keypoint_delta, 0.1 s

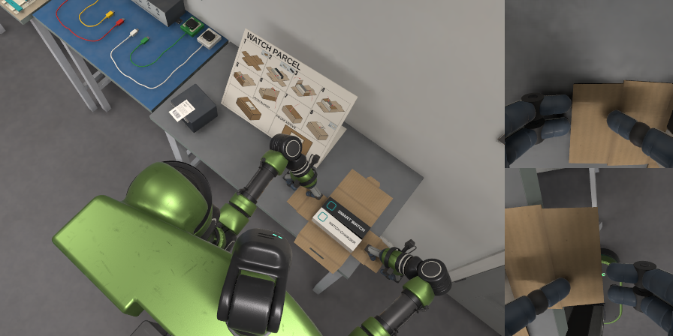R 401 1352 244, -14 98 12, 75 18 -64, 32, tips 0 -25 130, 12 24 130, -12 24 131. L 175 1347 485, 8 100 -6, 76 -10 -64, 31, tips 0 25 129, 12 -24 130, -12 -24 130. Base. Camera 1349, 1 92 39, 100 -1 0

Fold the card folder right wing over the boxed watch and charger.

R507504495483490515489500510t500500500i500500500m500500500 L500503500505499496498500502t500500500i500500501m500499501 B500500500
